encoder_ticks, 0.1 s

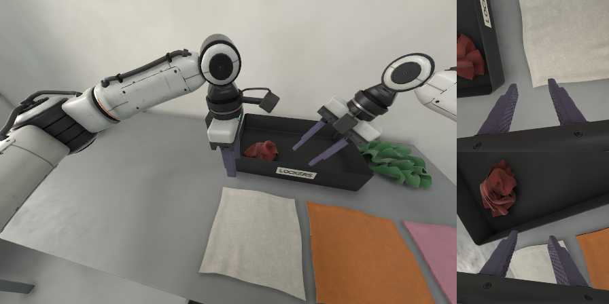R joints 87 51 -74 93 102 -85 82, 515 -195 150, 9 38 -92, -63 -70 -35, 55. L joints 89 19 -72 98 89 -101 -19, 442 21 161, 7 -11 -99, -99 11 -8, 54. Torso joints 301. Base. Head 6 43. Camera 152 8 475, 73 7 -68, 10 -100 0
3036,2631,1205,3108,3203,1086,2986,55,3058,2267,1232,3162,3055,899,1836,54,301,0,0,2048,2112,2537

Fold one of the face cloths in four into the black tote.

3043,2653,1207,3180,3201,1066,2938,58,3068,2278,1207,3195,3074,910,1862,57,300,0,0,2048,2114,2536
